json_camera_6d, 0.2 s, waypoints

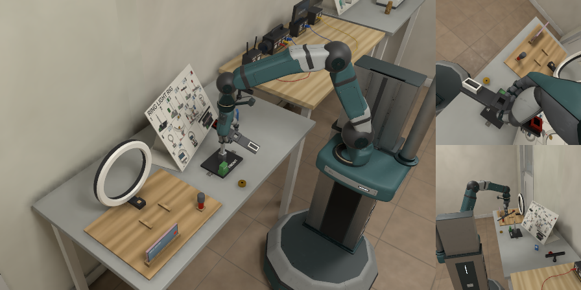R 57 -42 1492, 35 30 89, -51 86 -10, 30, tips 16 25 124, 21 70 125, 5 71 125. Base. Camera 1148, 3 -76 -65
{"arm": {"position": [0.057, -0.042, 1.492], "rotation": [0.789, 0.417, -0.450, -0.508, 0.856, -0.096], "gripper": 0.030, "thumb": [0.016, 0.025, 0.124], "index": [0.021, 0.070, 0.125], "middle": [0.005, 0.071, 0.125]}, "base": [0.000, 0.000, 0.000]}

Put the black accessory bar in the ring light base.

{"arm": {"position": [0.058, -0.042, 1.491], "rotation": [0.796, 0.411, -0.443, -0.500, 0.860, -0.100], "gripper": 0.016, "thumb": [0.018, 0.047, 0.117], "index": [0.020, 0.056, 0.121], "middle": [0.005, 0.063, 0.122]}, "base": [0.000, 0.000, -0.155]}
